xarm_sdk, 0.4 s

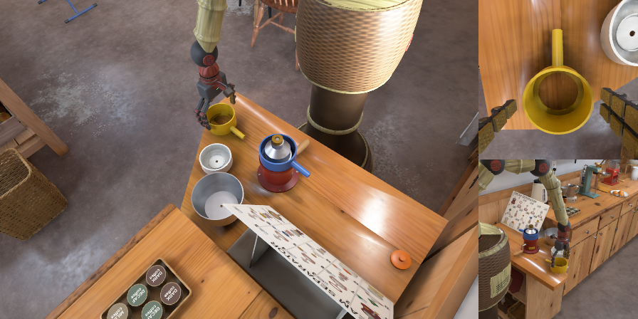R -316 -457 57, 0 0 -100, -22 -98 0, 132. Base. Camera 209 -1047 921, -35 43 -83, 87 49 -11
arm.set_servo_cartesian([-316.3, -457.2, 56.9, -179.8, -0.2, -12.6])
arm.set_gripper_position(847)
base.move(0.0, 0.0, 0.0)

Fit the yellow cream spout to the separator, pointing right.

arm.set_servo_cartesian([-315.7, -456.3, 43.6, -180.1, 0.0, -12.6])
